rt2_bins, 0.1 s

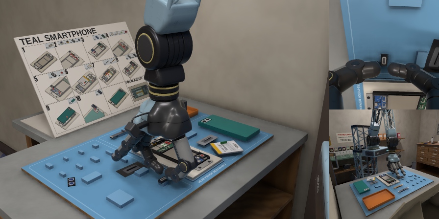R 462 -200 894, 0 0 -100, 92 -38 0, 10, tips 0 -17 158, 30 122 159, 0 15 161, -30 121 160. Camera 226 430 1308, 33 -87 -37, -94 -35 0

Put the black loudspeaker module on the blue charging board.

0 128 128 128 128 128 129 238 128 128 128 128 128 128 128 128 128 128 128 128
